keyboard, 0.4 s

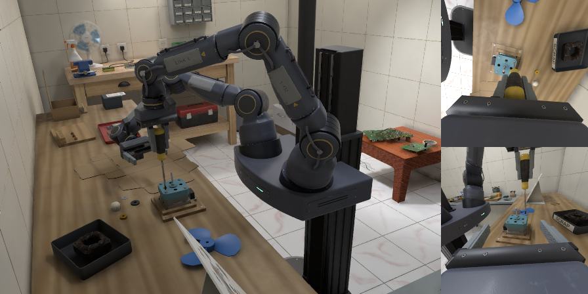R -273 509 1183, 62 7 -78, -78 0 -63, 110. L -201 407 1020, 0 100 0, -84 0 -55, 29. Base. Camera 640, -2 38 92, 100 5 0

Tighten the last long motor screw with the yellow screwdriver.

L> a1 f8 q24 x29
